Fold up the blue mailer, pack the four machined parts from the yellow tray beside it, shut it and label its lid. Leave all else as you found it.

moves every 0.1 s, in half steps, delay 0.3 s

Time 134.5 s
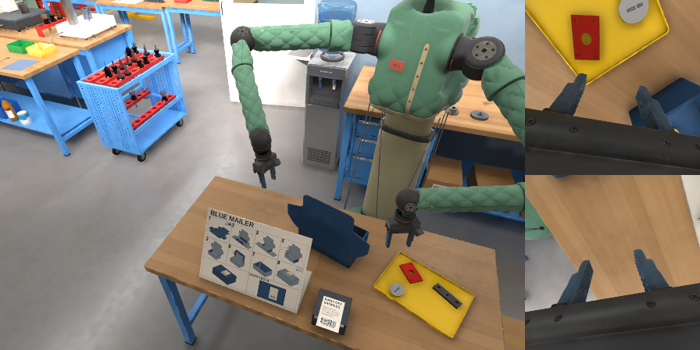C541 R507752523513599490439500421059e484634638 L633776451501599486400500495072e754697452

L518554488e491522508
L502532500
L500510502
L501496504498500500500
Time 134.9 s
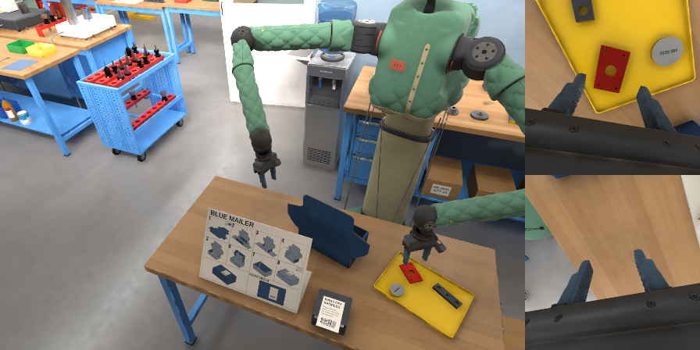C541 R507752523513599490439500421059e484634638 L646787442503599487402500478072e765695455

hold
hold
hold
L500498500
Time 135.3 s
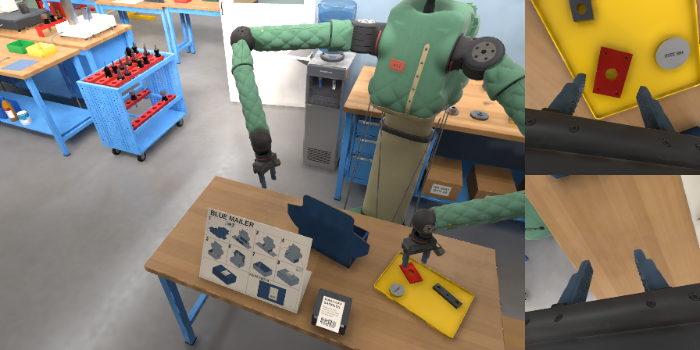C541 R507752523513599490439500421059e484634638 L646790442503599486402500478072e765697456

L498498500
L498498500
hold
hold
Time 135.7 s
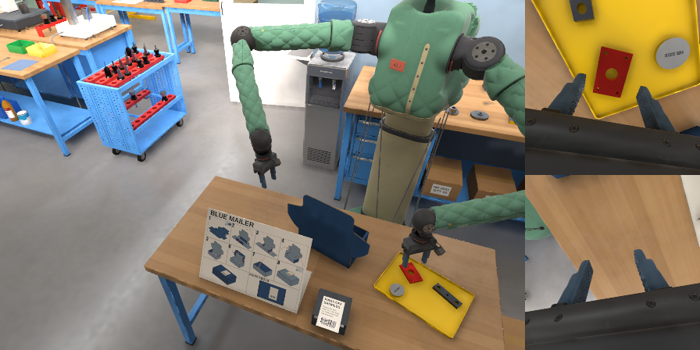C541 R507752523513599490439500421059e484634638 L646790442503599486402500478072e765697456

hold
L500514502
L502534502
L502548502
L502548500
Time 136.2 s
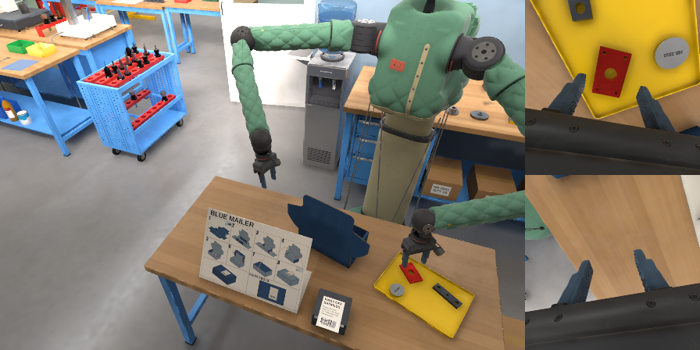C541 R507752523513599490439500421059e484634638 L645790442503599486402500478072e765697456

L502542502
L502534502
L500522502e481512498
L500512502
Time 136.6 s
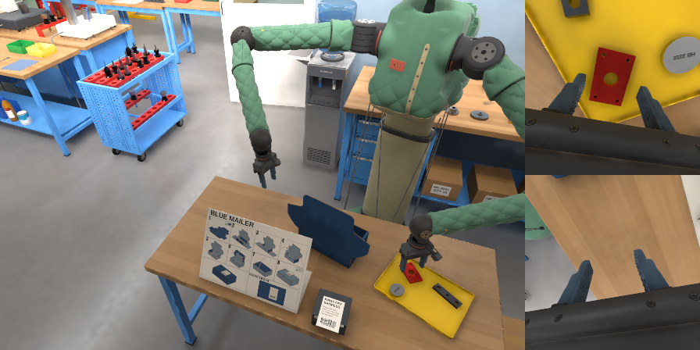C541 R507752523513599490439500421059e484634638 L645799441503599486402500478072e763701458

L502504500
hold
hold
L502496502500500500460
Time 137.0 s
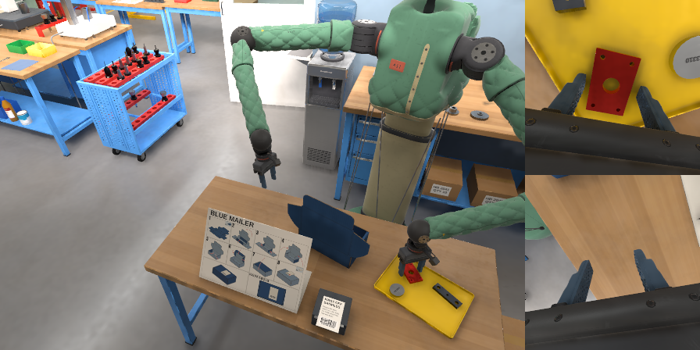C541 R507752523513599490439500421059e484634638 L645804441503599486402500478072e761703458

L502496502500500500460
L500496502500500500460
L500498502500500500460
L500498502500500500490
L502498502500500500490
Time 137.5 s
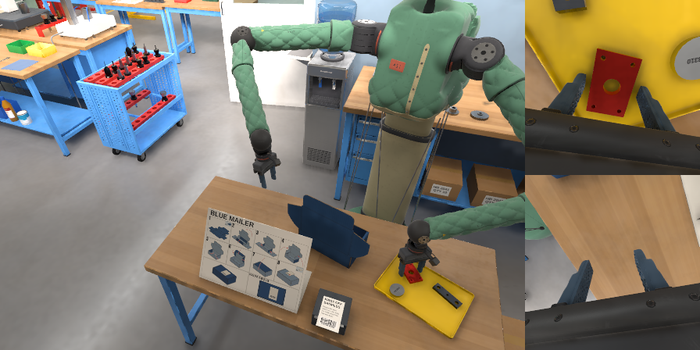C541 R507752523513599490439500421059e484634638 L646805441503599486402500478067e762703458

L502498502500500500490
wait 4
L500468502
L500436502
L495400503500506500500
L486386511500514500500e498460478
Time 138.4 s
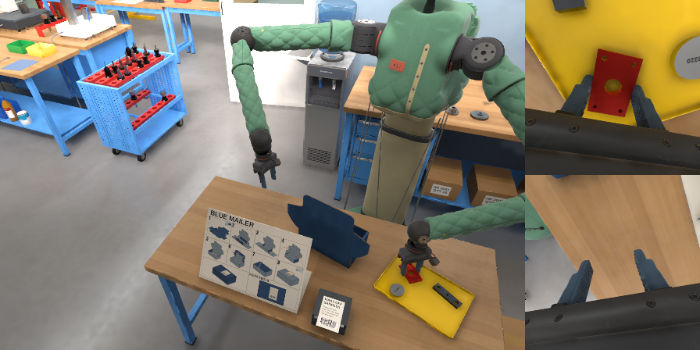C541 R507752523513599490439500421059e484634638 L645805441503599486402500478054e761703458

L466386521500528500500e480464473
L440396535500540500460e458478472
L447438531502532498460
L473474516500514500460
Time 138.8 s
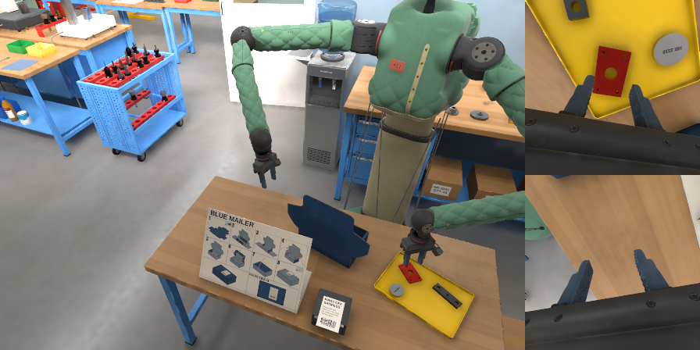C541 R507752523513599490439500421059e484634638 L644787442502599486401500483044e764696456

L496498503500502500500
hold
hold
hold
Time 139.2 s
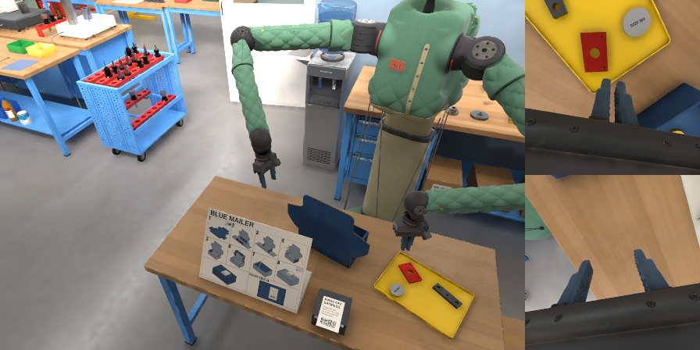C541 R506752523513599490439500421059e484634638 L635773447500599486400500503000e759693452

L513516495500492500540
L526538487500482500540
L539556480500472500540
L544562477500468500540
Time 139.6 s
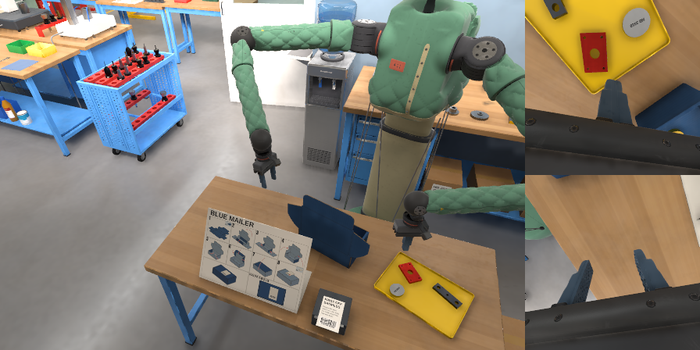C541 R507752523513599490439500421059e484634638 L635773447499599486400500503000e759693452

L539554480500474500540
L530540486500480500529
L517522494
hold
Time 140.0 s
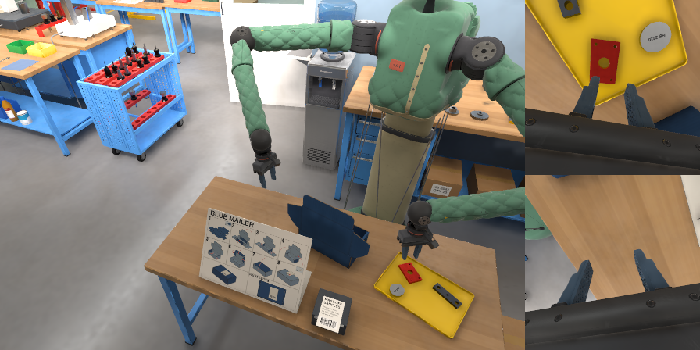C541 R507752523513599490439500421059e484634638 L642784443502599486401500485044e763696455

hold
hold
hold
hold
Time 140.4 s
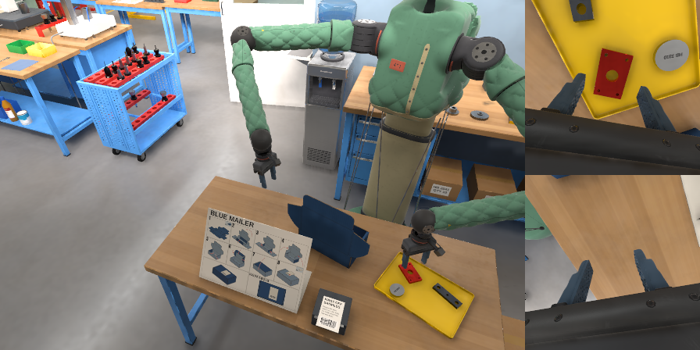C541 R507752523513599490439500421059e484634638 L645790441504599487403500477073e764698456

L503496504
hold
hold
hold
L500516502e485508497
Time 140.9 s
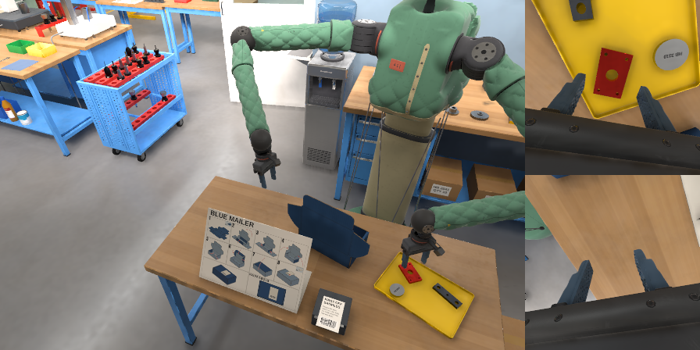C541 R507752523513599490439500421059e484634638 L645790441504599487403500477073e765698456

L500534502498498502500e480516500
L500546500
L500548500
L500544502
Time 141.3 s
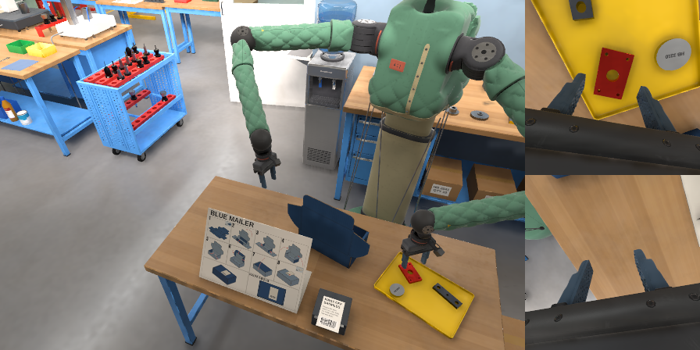C541 R507752523513599490439500421059e484634638 L645792442503599487403500477073e764698456

L502534502
L502522502
L502514502
hold
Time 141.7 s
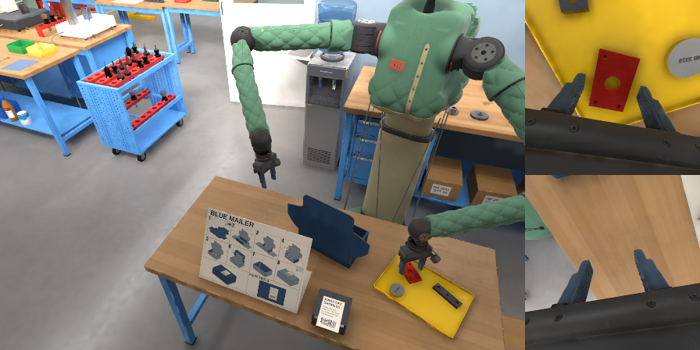C541 R507752523513599490439500421059e484634638 L645802441503599486403499476073e762702458

hold
L500498500500500500460
L500498500500500500460
L500498502500500500460
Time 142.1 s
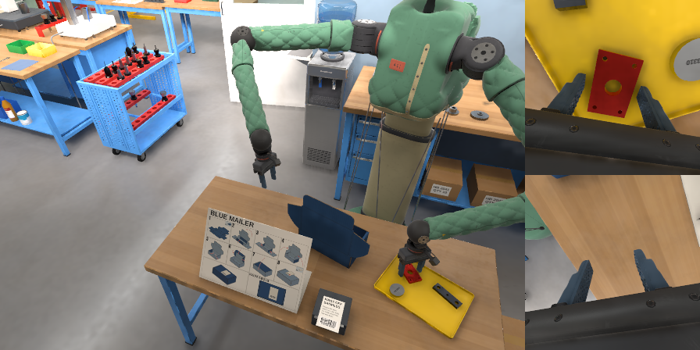C541 R507752523513599490439500421059e484634638 L645805441503599486403499476073e761704459

L502498502500500500490
L502498502500500500490
L502498502500500500490
hold
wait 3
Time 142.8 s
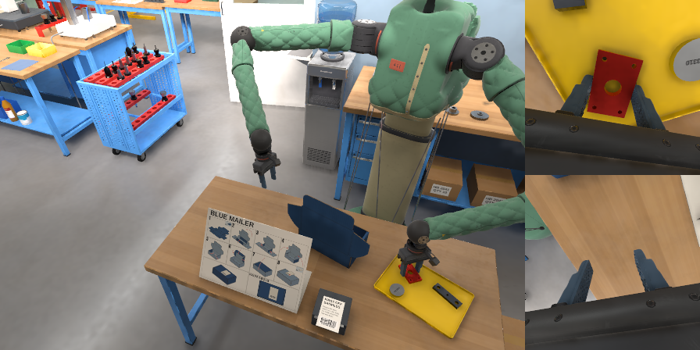C541 R507752523513599490439500421059e484634638 L645805441503599486403500476054e761704459

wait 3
L502500500
hold
hold
L502470502
L502438502500502500500e503476487
L505400503500508500500e512458481
L501384514500516500500e512454481
L478388531500530500500e494464479
L446402548500544500500
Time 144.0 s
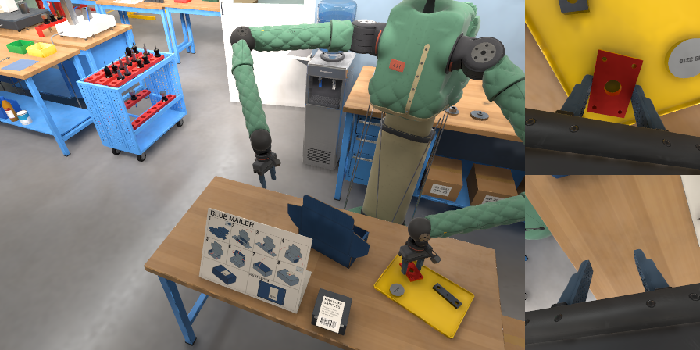C541 R507752523513599491439500421059e484634638 L645799441503599486403500476054e763701458

L414434558500548500500
L394464560500546500500
L380482561500544500500e383532477
L379490559500542500500e378530480
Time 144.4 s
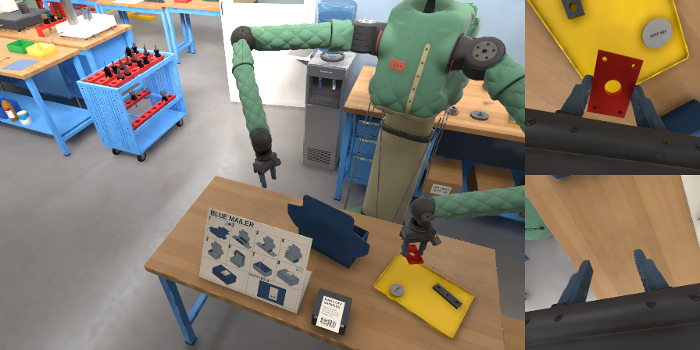C541 R507752523513599490439500421059e484634638 L641777447500599486400499497054e764693454

L381492559500540500500e377528486
L386496560500540500500e376528495
L384502561500540500500e373526499
L389516557500536502500e378526504
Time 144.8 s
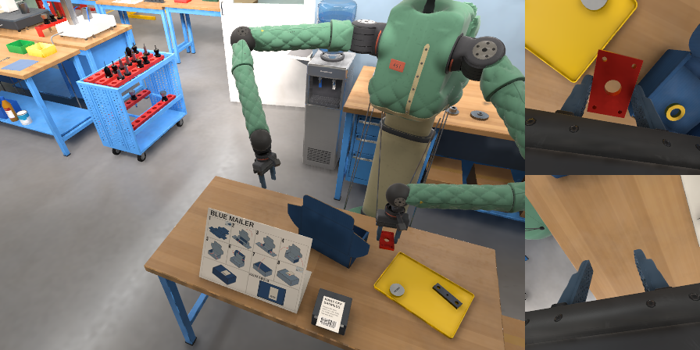C541 R506752523513599491439500421059e484634638 L617773459496599486404500529054e743698449

L417554542500528502500
L448592525498518502500
L482610510
L499606504500502502500e477542529
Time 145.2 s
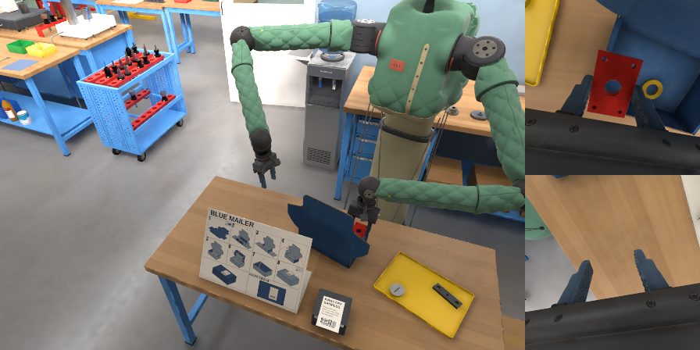C541 R507752523513599490439500421059e484634638 L593774471493599488416500554054e719703449

L506584499
L506556499
L504532501
L504516501500500500511
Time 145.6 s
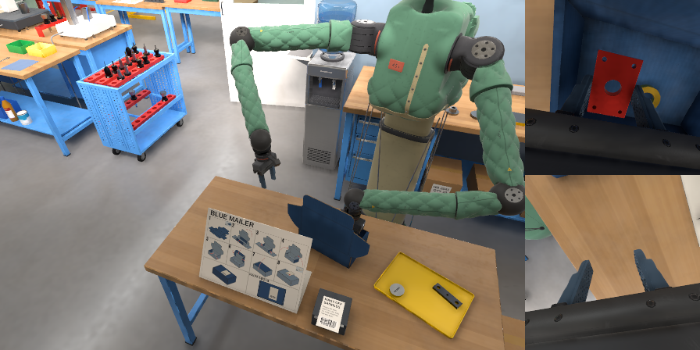C541 R506752523513599490439500421059e484634638 L585795475491599489421500561054e711712455

hold
hold
hold
hold
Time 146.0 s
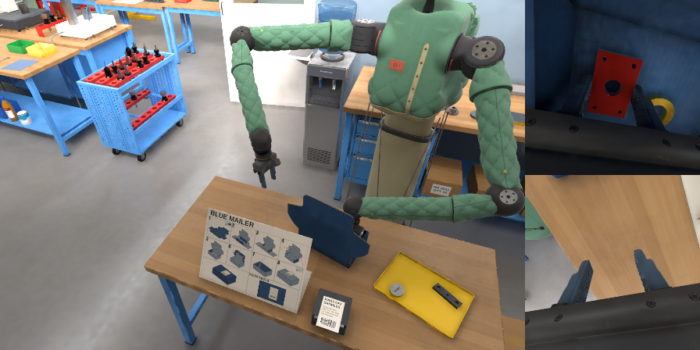C541 R506752523513599490439500421059e484634638 L585804475491599489421499561062e710716457

hold
hold
L502468500
L502436500
L504402499e497464474
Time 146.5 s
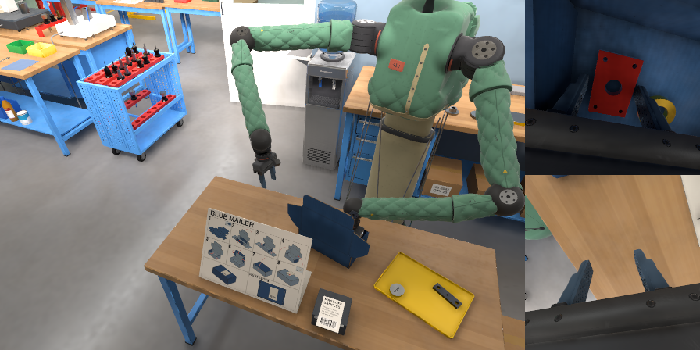C541 R507752523513599490439500421059e484634638 L586804475491599489421499561065e711716457

L511392502e500456471
L537390492500498500500e527452470
L572410485500496498500
L605446476500494498500
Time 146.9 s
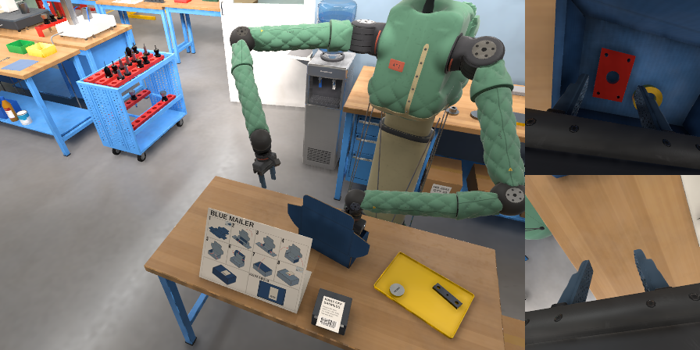C541 R506752523513599490439500421059e484634638 L586790474491599489421499561065e712712454

L625478472500494500503
L632496469500494500500e616468501
L629500463500494500500e613462503
L618500447500492500500e606458507
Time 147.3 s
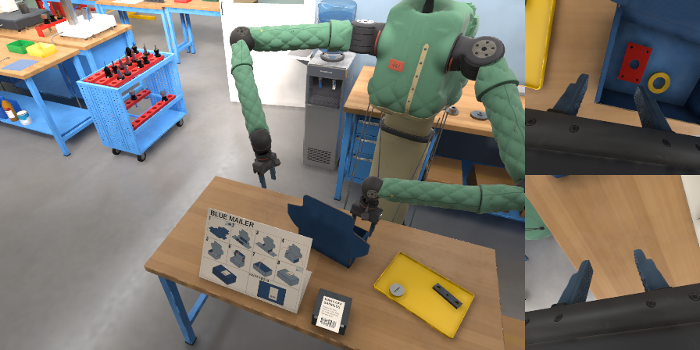C541 R507752523513599490439500421059e484634638 L602775471492599488419500559065e725702449

L604504430502492500500e594460509
L575506405502492500500e560464504
L540508386500492498503
L501506375500492498500
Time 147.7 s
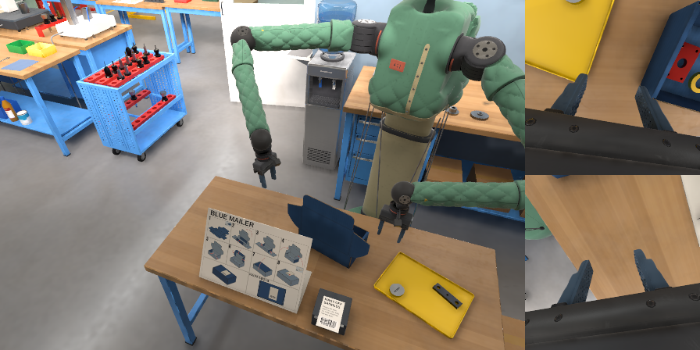C541 R507752523513599490439500421059e484634638 L627775461492599488416500554068e751694450

L474512381500492500504
L462526395498494500500
L464542413498496500500e434522489
L478550453
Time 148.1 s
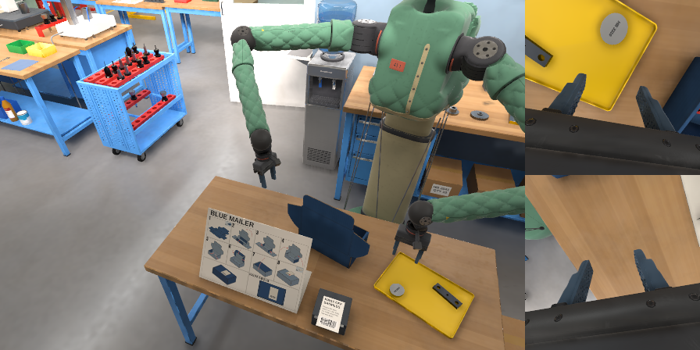C541 R507752523513599490439500421059e484634638 L633777437493599488413500550072e759688450

L492548483
L502532502
L503508504
L500498502
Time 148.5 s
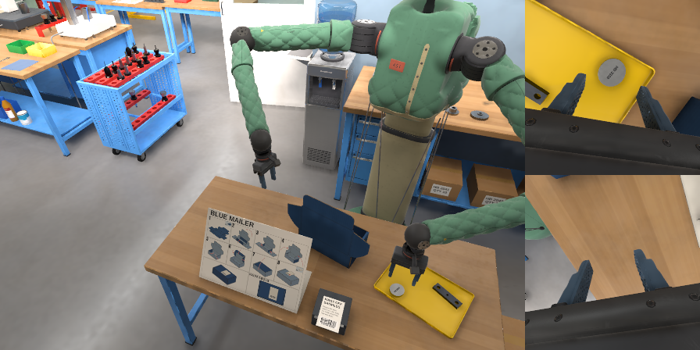C541 R507752523513599491439500421059e484634638 L627787422493599488412500547072e750692448

hold
hold
hold
hold
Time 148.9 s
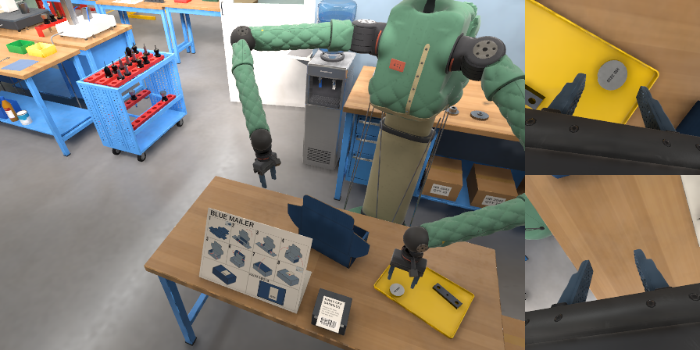C541 R507752523513599490439500421059e484634638 L627790422493599487412500547072e749694449

L500496502
hold
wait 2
L500514502
L501534504
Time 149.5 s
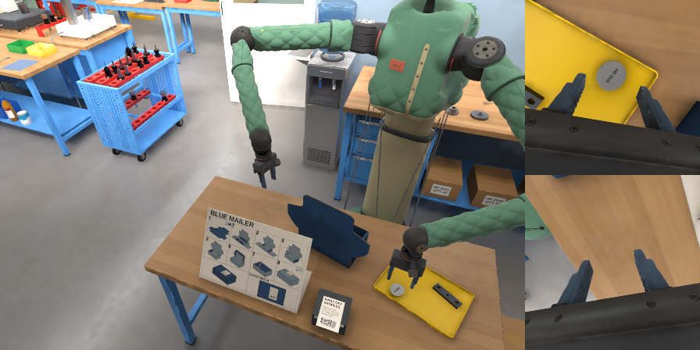C541 R507752523513599490439500421059e484634638 L626790422493599487412500547072e749694449

L501548504
L503548504
L504542501500498500500
L502534502e474516501
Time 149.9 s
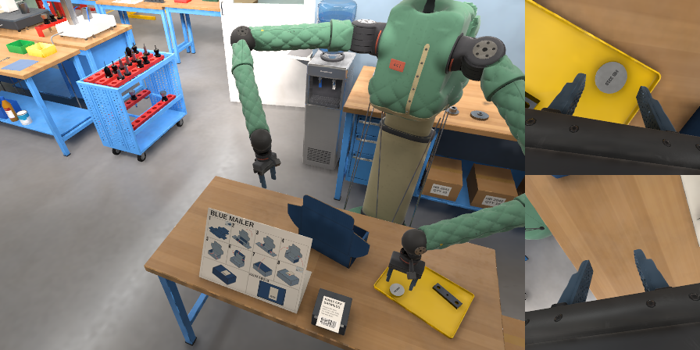C541 R507752523513599490439500421059e484634638 L626794422493599488412500547072e748695449

L500522502
L500510502
L502504502
hold
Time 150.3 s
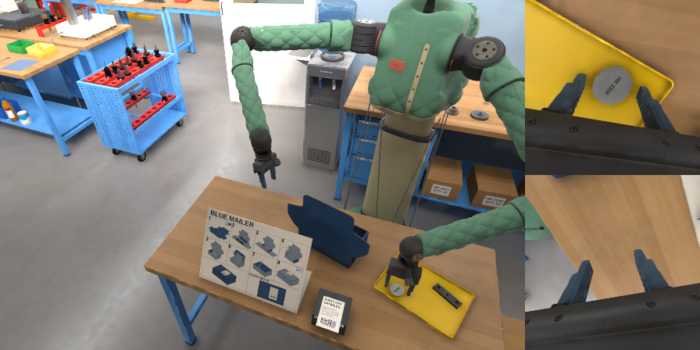C541 R507752523513599490439500421059e484634638 L626803422494599488412500547072e746699451

hold
L502496502500500500460
L502496502500500500460
L502498502500500500460
L500498502500500500460
